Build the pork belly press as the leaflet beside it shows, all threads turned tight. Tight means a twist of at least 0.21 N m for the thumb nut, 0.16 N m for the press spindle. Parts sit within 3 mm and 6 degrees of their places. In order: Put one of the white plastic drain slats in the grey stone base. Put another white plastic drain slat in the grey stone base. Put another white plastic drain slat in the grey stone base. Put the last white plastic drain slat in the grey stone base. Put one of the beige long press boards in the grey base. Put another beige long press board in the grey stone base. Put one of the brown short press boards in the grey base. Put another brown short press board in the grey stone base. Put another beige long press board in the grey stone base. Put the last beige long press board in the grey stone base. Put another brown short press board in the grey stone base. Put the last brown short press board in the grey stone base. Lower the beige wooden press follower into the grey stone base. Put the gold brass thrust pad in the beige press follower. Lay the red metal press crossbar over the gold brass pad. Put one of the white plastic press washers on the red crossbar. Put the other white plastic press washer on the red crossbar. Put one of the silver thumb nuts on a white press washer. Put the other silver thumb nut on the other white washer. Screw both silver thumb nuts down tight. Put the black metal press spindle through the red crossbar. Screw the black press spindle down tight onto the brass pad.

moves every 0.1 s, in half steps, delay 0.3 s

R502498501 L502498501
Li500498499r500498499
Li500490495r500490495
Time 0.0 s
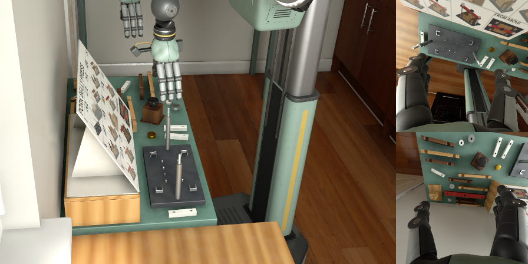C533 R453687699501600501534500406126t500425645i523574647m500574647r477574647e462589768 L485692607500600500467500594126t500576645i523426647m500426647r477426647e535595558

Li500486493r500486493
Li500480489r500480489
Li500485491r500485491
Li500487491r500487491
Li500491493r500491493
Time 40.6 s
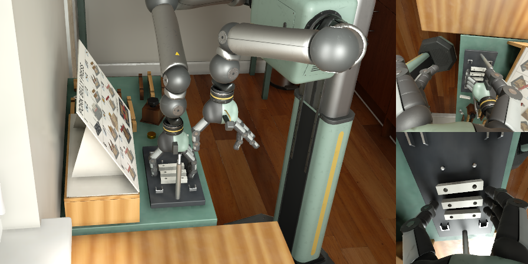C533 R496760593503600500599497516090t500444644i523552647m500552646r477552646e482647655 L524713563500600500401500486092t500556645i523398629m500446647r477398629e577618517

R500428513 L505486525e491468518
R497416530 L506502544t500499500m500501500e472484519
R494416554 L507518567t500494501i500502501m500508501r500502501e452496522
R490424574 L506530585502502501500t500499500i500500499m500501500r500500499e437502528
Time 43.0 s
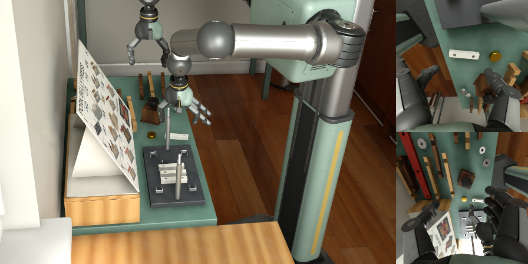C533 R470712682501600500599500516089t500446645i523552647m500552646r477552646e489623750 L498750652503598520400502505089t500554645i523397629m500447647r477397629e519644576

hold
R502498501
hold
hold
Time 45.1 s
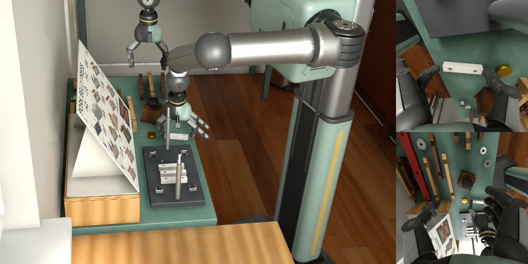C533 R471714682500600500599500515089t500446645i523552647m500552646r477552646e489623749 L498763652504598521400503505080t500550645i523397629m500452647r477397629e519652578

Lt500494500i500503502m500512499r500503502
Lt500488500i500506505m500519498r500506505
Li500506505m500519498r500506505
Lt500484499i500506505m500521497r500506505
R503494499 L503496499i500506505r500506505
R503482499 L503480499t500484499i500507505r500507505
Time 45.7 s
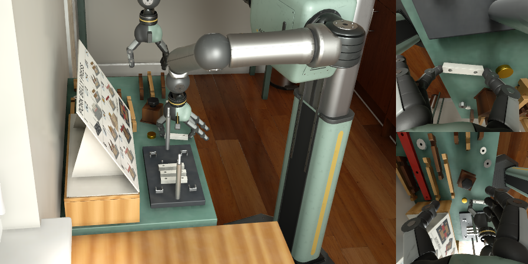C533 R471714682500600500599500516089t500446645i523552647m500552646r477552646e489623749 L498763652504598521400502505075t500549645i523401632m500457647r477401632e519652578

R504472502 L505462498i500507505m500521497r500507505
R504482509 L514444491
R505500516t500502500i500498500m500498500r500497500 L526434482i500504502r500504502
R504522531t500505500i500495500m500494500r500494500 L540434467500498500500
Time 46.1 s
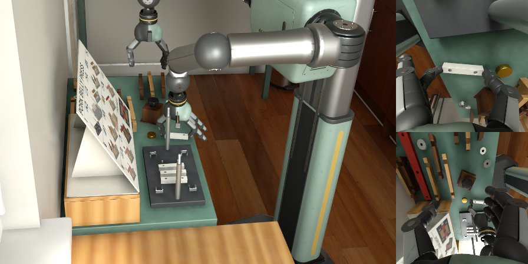C533 R470712682500600500599500515089t500446645i523552647m500552646r477552646e489622750 L498760652504598521400503505074t500549645i523409638m500457647r477409638e519649577

R501540548t500509500i500491500m500491500r500491500 L554438454500496500500
R503554567t500511500i500489500m500489500r500489500 L555436441500492500500i500504502r500504502
R504562577t500509500i500488500m500489500r500488500e537550554 L546430436501490498500i500505503r500505503e539446428
R504566582506500501500t500507500i500488500m500488500r500488500 L528424431501490498500
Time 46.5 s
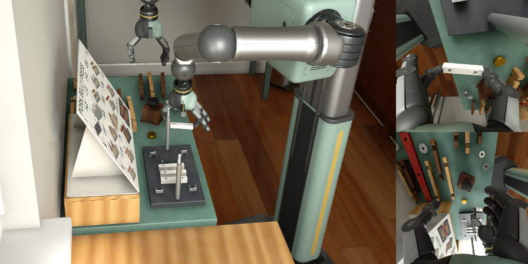C533 R471714687500600500599500516083t500448645i523549646m500549646r477548646e492627756 L505747646503598521400502504074t500549645i523414641m500457647r477414641e522640566

R503566583512502499500t500506500i500488500m500488500r500488500 L508422427501490498500
R503566583517502498500t500507500i500488500m500488500r500488500 L482426424501488498500
R502564581517502498500t500509500i500488500m500488500r500488500 L461430429501488498500
R502562581517502498500t500511500i500488500m500488500r500489500 L447440438500490500500
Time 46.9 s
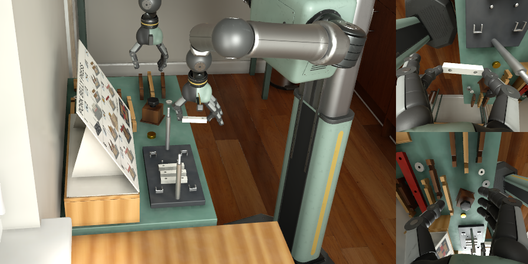C533 R471728705501600503599499515061t500457645i523535647m500536647r477535646e500638766 L513731632501598521400502497074t500549645i523418644m500457647r477418644e532628549

R503556579515502497500t500512500i500495500m500494500r500496500e511528513 L443456446500492500500
R503546565510502499500t500512500i500495500m500495500r500496500e515532515 L447486455500494500500
R504534548t500512500i500497500m500496500r500496500e518526517 L457520466500496500500
R502528526t500501500m500498500r500498500e507514508 L472556476
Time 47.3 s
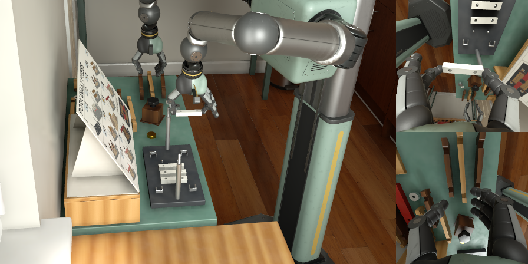C533 R471743723504599515599494514037t500467645i523522647m500522647r477522646e503645770 L503717617500598522401502488074t500548645i523419644m500456647r477419644e541621541

R501522507t500504498i500495499m500495499r500495499e496504500 L484584483
R503512499t500502500i500499500m500499500r500499500e491502495 L494602490
Rt500501500r500501500e495502497 L500604496499498502500
R503498499t500505499i500498499m500498499r500499499 L503594499
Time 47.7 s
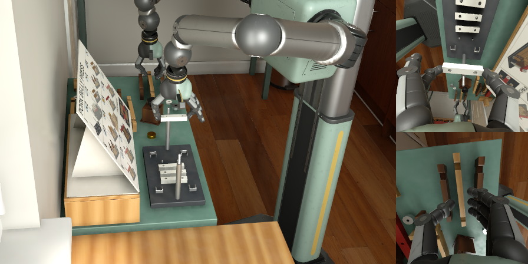C533 R471751732505598518599493513024t500476645i523518647m500518647r477519646e506649772 L494725611500597522401503486074t500548645i523419644m500456647r477419644e538628541

Rt500500501i500501500m500501500r500500501 L504582500e482548513
Rt500503500e495498497 L504556500
Rt500502500i500499500m500499500r500499500 L503536499
Rt500500501i500501501m500501501r500499500 L504518497500500500500
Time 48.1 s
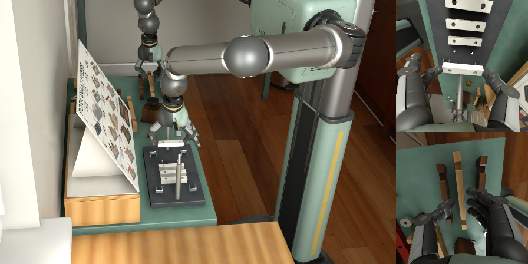C533 R471752732504598518599493513019t500479644i523516646m500516646r477517646e506648772 L493747610500598522401503485074t500548645i523419644m500456647r477419644e534640543

Rt500501500i500499500m500499500
Ri500501500m500501500r500501500
Rt500501500
Ri500501500m500501500
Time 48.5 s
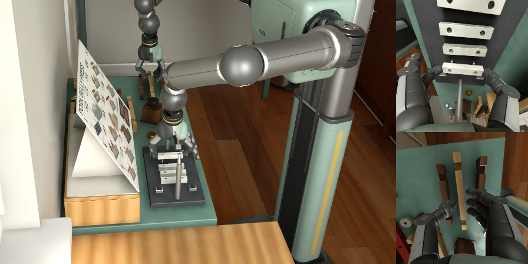C533 R471752732504598518599493513019t500480645i523517647m500517646r477517646e506649772 L493754610500598522401503485074t500548645i523419644m500456647r477419644e533644543

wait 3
L501502498501502498500
L501506498
L503508499
L503508499
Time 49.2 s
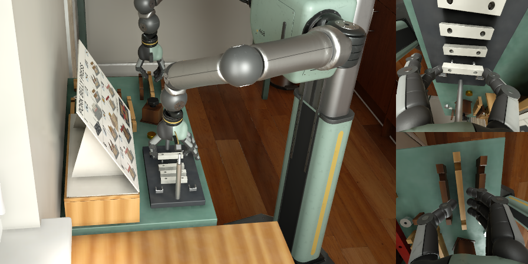C533 R471752732504598518599493513019t500481645i523517646m500517646r477518646e506649772 L493754610500597522401503486074t500548645i523419644m500456647r477419644e533644544

L503506499
L503506499
L503508499
L503508499
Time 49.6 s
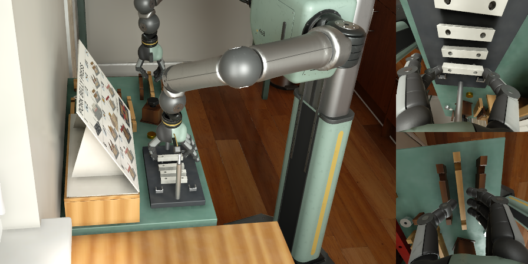C533 R471752732504598518599493513019t500481645i523517646m500517646r477518646e506649772 L493756610501597522401504486074t500548645i523419644m500456647r477419644e533645544

L503508499
hold
L503502499
L503498499
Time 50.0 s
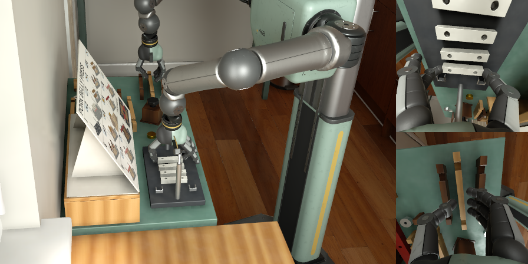C533 R471752732504598518599493513019t500481645i523517646m500517646r477518646e506649772 L493758610501597522401504486074t500548645i523419644m500456647r477419644e533647544

L503498499
hold
hold
hold
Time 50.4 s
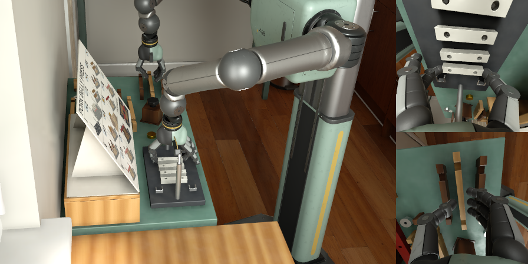C533 R471752732504598518599493513019t500481645i523517646m500517646r477518646e506649772 L493758610500597522401504486074t500548645i523419644m500456647r477419644e533647544

hold
Lt500493500m500511499
Lt500499500m500500501
Lt500501500m500499500
hold
Lt500501500m500500499
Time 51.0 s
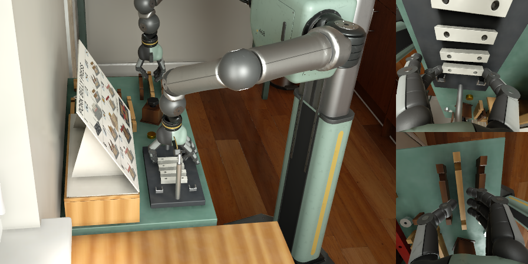C533 R471752732504598518599493513019t500481645i523517646m500517646r477518646e506649772 L493758610500597522401504486075t500548645i523419644m500456647r477419644e533647544

Lt500501500m500501500
hold
Lt500511500i500481487m500502500r500481487
Lt500505501m500509500
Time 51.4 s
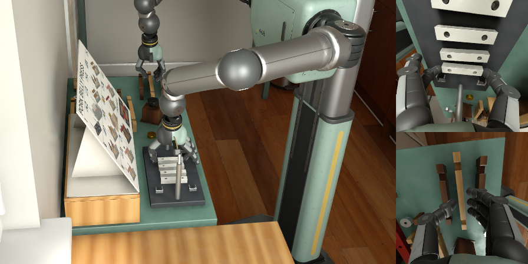C533 R471752732504598518599493513019t500481645i523517646m500517646r477518646e506649772 L493758610500597522401504486078t500549645i523419644m500453647r477419644e533647544

Lt500501500i500493496m500504500r500493496
Lt500495500i500512507m500498500r500512507
Li500513509r500513509
Li500511507r500511507
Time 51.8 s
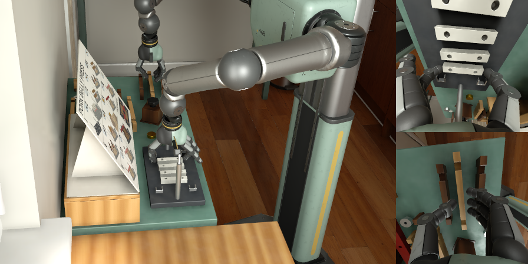C533 R471752732504598518599493513019t500481645i523517646m500517646r477518646e506649772 L493758610500597522401504486081t500555646i523404634m500456647r477404634e533646544

Li500505503r500505503
Lt500502500i500495496m500496500r500495496
Li500492495r500492495
Lt500500499i500490494m500499500r500490494
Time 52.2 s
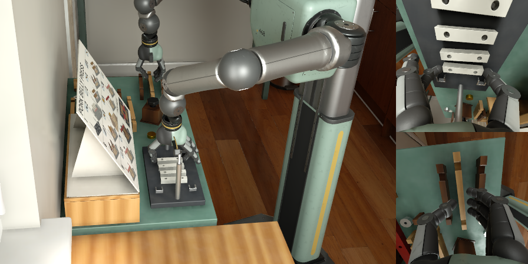C533 R471752732504598518599493513019t500481645i523517646m500517646r477518646e506649772 L493758610501597522401504486079t500551645i523416643m500454647r477416643e533647544

Lt500505500i500489493m500496500r500489493
Lt500508500i500491493m500493500r500491493
Lt500508500i500495496r500495496
Li500496497r500496497
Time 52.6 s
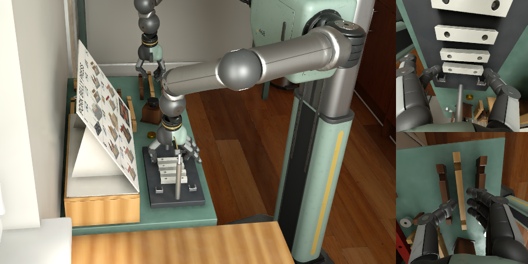C533 R471752732504598518599493513019t500481645i523517646m500517646r477518646e506649772 L493758610501597522401504486083t500552645i523408638m500451647r477408638e533647544

Lt500501500i500496497r500496497
Li500496497r500496497
Lt500499500i500496496r500496496
hold
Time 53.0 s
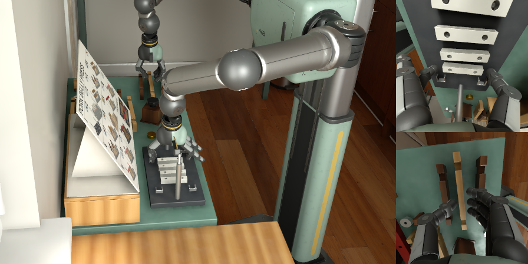C533 R471752732504598518599493513019t500481645i523517646m500517646r477518646e506649772 L493758610501597522401504486097t500559645i523402633m500444647r477402633e533647544

hold
R504514500
R507532499t500501500i500499500m500499500r500499500
R505536498t500505500i500496500m500496500r500495500
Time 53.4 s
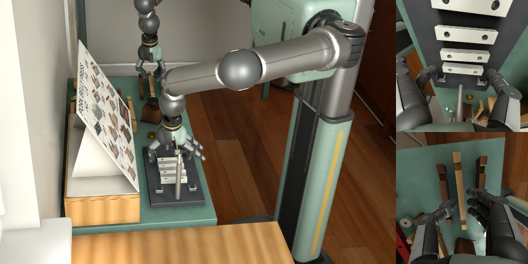C533 R471752732504598518599493513019t500481645i523517646m500517646r477518646e506649772 L493758610501597522401504486096t500558645i523398630m500444647r477398630e533647544

R503528499
R503514499i500496500m500496500r500495500
Rt500505500i500495500m500496500r500495500
Rt500499500m500495500r500499500
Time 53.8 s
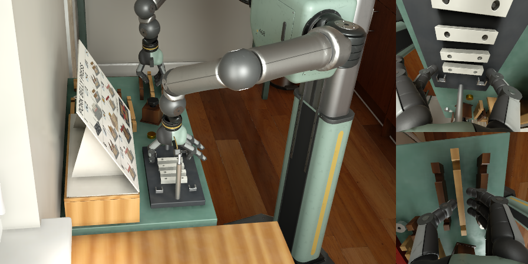C533 R472758732504598518599493513015t500483645i523516646m500516646r477515646e504650770 L493758610501597522401504486096t500558645i523398629m500444647r477398629e533647544

Rt500501500i500499500m500499500
Rt500507497i500498499m500498499r500497499
Rt500514494i500496498m500496498r500494498
Rt500517493i500494497m500494497r500492497
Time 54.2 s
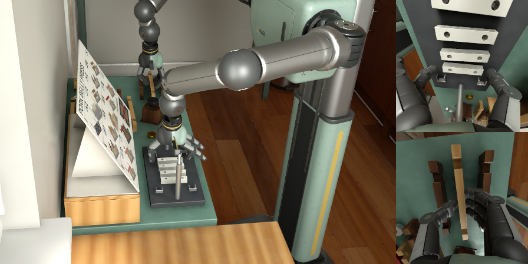C533 R472760732504598518599493513011t500483646i523512647m500512647r477513647e504650770 L493758610501597522401504486096t500558645i523398629m500444647r477398629e533647544

Rt500515493i500493497
R503496499i500492497m500493497r500492497 L503496499
R503480499t500514494 L503482499
R502462496r500491497 L504468497
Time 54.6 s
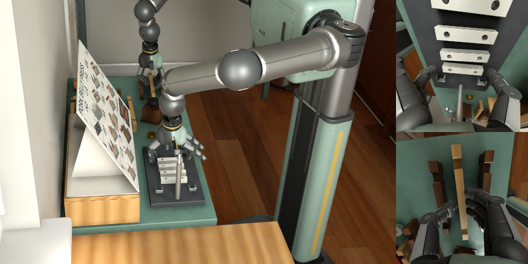C533 R472760732504598518599493513009t500486645i523513646m500513646r477512647e504650770 L493758610501597522401504486096t500558645i523398629m500444647r477398629e533647544

R504442488 L511464488
R504426475 L519464476
R502426449e474472477 L529456463
R502436424e447452455 L537448452
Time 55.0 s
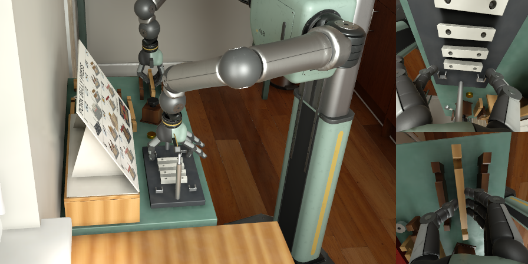C533 R472755732504598518599493513009t500486644i523513646m500513646r477512647e506649772 L493754609500597522401504486096t500558645i523398629m500444647r477398629e534643542

R503446411e434444437 L544442440496500498500
R504456404501500498500 L547438434492500498500
R505464403 L548436435487500500500
R507468399499500497500 L548434435484500500500
